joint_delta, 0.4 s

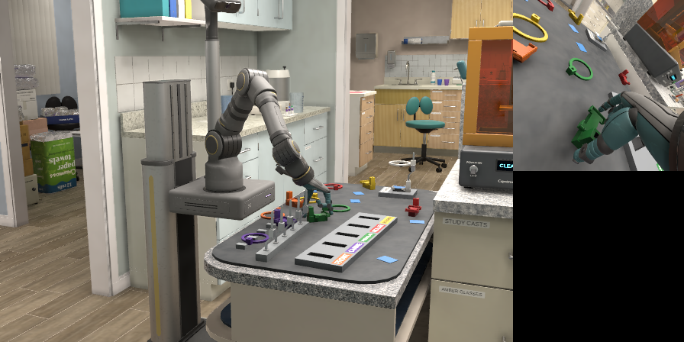R joints 22 31 -18 103 58 57 -117, 456 -163 34, -1 0 -100, 73 68 0, 51, tips 13 -4 105, 13 82 105, 5 37 62. Torso joints 476. Base. Camera 970 -1709 481, -41 89 -19, 91 42 -1

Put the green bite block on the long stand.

R500500501501501499499475t500514500i500484500m500500498 B500500500
